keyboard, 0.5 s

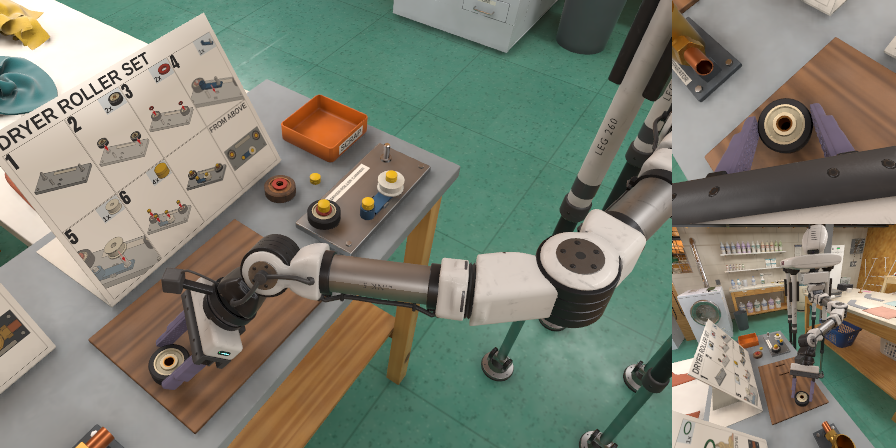R -229 733 401, -68 70 -22, -32 -1 95, 57. Base. Camera 763, 0 74 67, 100 -1 0

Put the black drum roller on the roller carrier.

> d16 r53 w21 e2 x17
